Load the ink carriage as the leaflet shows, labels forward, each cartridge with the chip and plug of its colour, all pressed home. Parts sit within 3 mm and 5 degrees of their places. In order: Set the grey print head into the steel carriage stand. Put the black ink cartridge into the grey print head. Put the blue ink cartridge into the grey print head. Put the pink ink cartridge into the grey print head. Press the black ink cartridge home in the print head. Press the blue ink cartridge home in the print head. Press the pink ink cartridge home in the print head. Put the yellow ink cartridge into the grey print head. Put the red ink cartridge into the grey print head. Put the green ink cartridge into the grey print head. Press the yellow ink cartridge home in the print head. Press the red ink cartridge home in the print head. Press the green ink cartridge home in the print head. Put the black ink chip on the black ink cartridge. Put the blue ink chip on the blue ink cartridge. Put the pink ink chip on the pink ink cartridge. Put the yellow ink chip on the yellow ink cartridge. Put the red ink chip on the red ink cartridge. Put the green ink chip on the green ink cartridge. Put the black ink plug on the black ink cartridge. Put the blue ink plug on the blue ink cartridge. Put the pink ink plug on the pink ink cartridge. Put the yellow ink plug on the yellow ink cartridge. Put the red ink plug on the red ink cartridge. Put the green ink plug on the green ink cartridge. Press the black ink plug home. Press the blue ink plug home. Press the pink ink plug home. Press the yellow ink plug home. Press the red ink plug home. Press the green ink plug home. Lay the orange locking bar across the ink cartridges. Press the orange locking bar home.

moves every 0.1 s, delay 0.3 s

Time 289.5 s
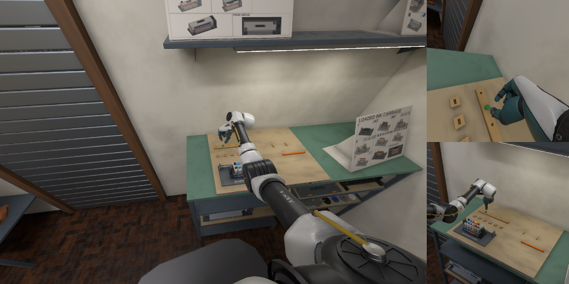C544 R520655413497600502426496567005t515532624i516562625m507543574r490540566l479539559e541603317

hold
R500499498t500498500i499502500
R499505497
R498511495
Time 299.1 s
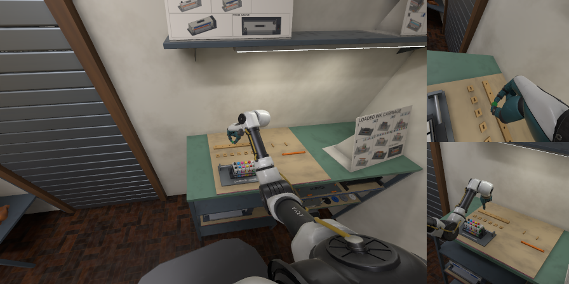C544 R530640399500600502427499569001t516535624i516558625m507545563r490543556l478541551e553616307

R493529510
R499514503
R501504499
hold
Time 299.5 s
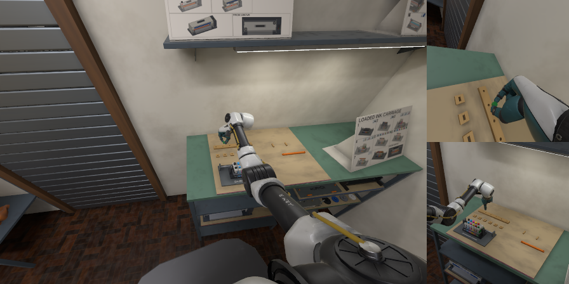C544 R520656411502600502426500567001t516535624i516558624m507545563r490543556l478541551e539605317

hold
hold
hold
hold
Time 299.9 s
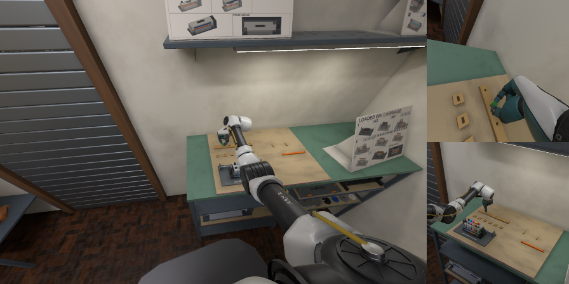C544 R520658412502600503426499567001t516535624i516558624m507545563r490543556l478541551e539605316

R501498497
hold
hold
R499498499
hold
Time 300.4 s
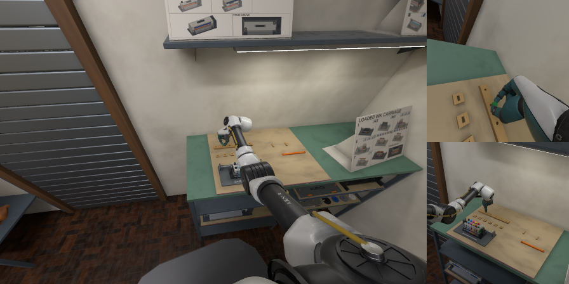C544 R520659411502600503426499567001t516535624i516558624m507545563r490543556l478541551e540606316

hold
R499499499498500500500
R499499499497500500500
R499499500497500500500
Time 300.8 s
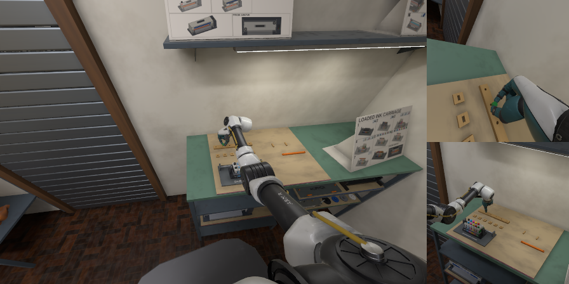C544 R520659411502600503426499567001t516535624i516558624m507545563r490543556l478541551e539606316

R499500499
R499503499
R499505498
R499503498
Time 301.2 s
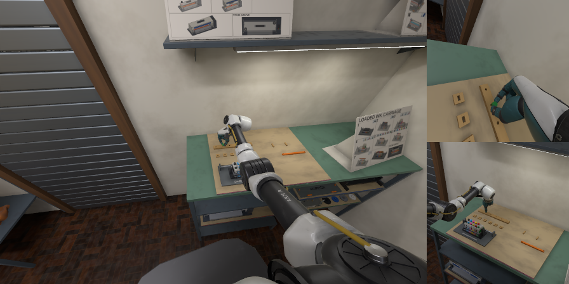C544 R520659412502600499426502567001t516535624i516558624m507545563r490543556l478541551e539602318

R500501498
hold
hold
Rt500507498i501492498
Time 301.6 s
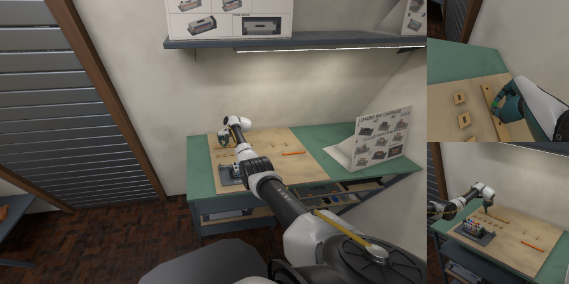C544 R520661412502600500426502567001t516535624i516558624m507545563r490543556l478541551e538602319

Rt500502499i500497499
Rt500499500i500501500
Rt501497500i500503500
Rt501496500i500505500
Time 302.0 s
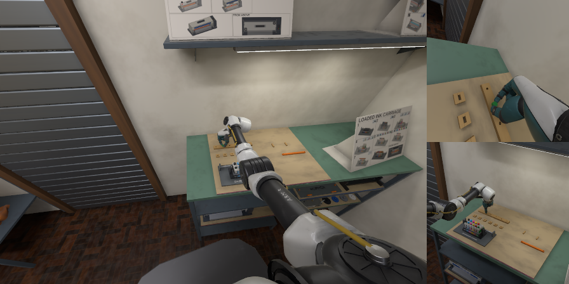C544 R520661412502600500426502567001t515535624i516558625m507545563r490543556l478541551e538602319

Rt500497500
R499499499t500497500
Ri499504501
Ri499505501
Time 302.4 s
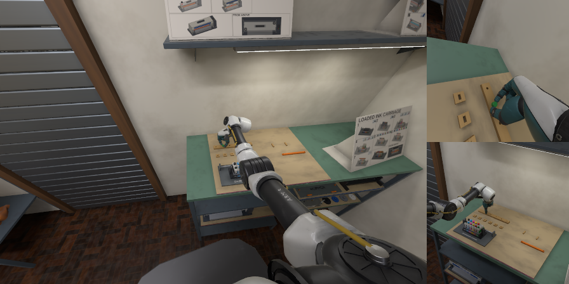C544 R520661412502600500426502567005t516532624i516560624m507545563r490543556l478541551e538602319

Rt500498500
Ri499506501
Rt499500500
R499498498t500501500
R499493498i499506502
R499487498
